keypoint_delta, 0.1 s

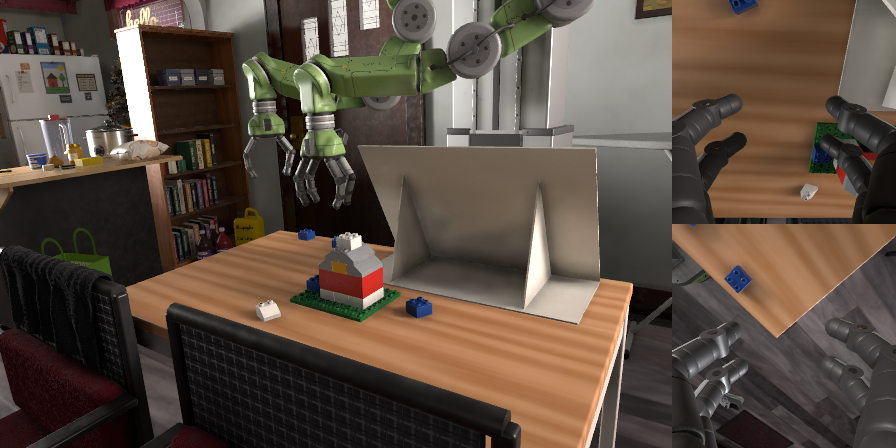R -184 176 1254, 0 100 -2, -98 -1 -22, 68, tips 18 -42 146, 18 42 147, -18 42 147, -18 -42 147. L -35 210 1018, 1 100 -1, 80 -1 -60, 67, tips 19 41 147, 18 -42 146, -18 -41 146, -18 41 147. Base. Camera 358, -2 25 97, 100 6 0

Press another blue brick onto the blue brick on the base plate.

R540495545506499495494500516t500500500i500500500m500500500r500500500 L509525536507500509487498494i500500500m500500500r500500500 B500500500
